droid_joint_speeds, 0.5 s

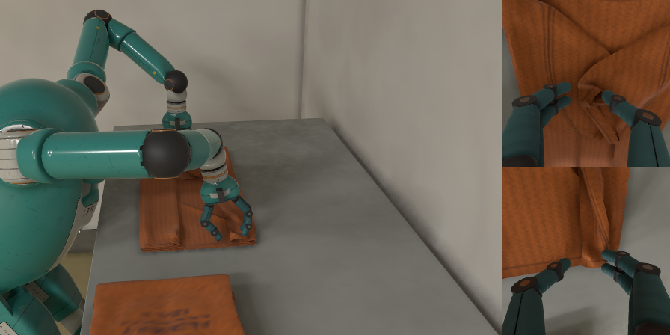R joints 119 51 -92 113 81 -71 80, 488 -52 34, 23 4 -97, 96 17 23, 45, tips 0 -32 145, 12 30 146, -12 30 146. L joints 77 128 -74 135 -80 59 38, 299 430 40, 0 0 -100, 99 17 0, 46, tips 0 32 145, 12 -31 147, -12 -31 146. Torso joints 389. Base. Camera 564 -1425 763, -2 93 -38, 100 2 1

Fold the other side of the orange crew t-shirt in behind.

[-0.02, -0.03, 0.05, -0.14, 0.26, -0.06, -0.20, 0.65, 0.000, 0.000, 0.000, 0.000, 0.000, 0.000, 0.000, 0.000, 0.000, -0.01, -0.02, 0.01, -0.01, 0.04, 0.07, -0.01, 0.65, 0.000, 0.000, 0.000, 0.000, 0.000, 0.000, 0.000, 0.003, 0.001, 0.000, 0.000, 0.000, 0.000]
